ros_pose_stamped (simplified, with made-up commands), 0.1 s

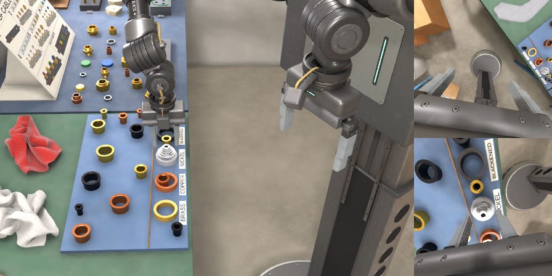R 315 -387 78, -3 1 -100, -83 55 3, 49. L 363 136 465, 0 0 -100, 0 -100 0, 110. Camera 895 547 1020, -47 -60 -65, -80 60 2
right_pose: {position: {x: 0.3146, y: -0.3868, z: 0.0784}, orientation: {x: 0.473, y: -0.881, z: -0.011, w: 0.013}}
right_gripper: {position: 0.0487}
left_pose: {position: {x: 0.3628, y: 0.1359, z: 0.4649}, orientation: {x: 1.000, y: 0.001, z: 0.000, w: 0.000}}
left_gripper: {position: 0.1100}

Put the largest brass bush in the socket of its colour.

right_pose: {position: {x: 0.3303, y: -0.3990, z: 0.0844}, orientation: {x: 0.473, y: -0.881, z: -0.008, w: 0.011}}
right_gripper: {position: 0.0634}
left_pose: {position: {x: 0.3625, y: 0.1362, z: 0.4652}, orientation: {x: 1.000, y: 0.002, z: 0.000, w: 0.000}}
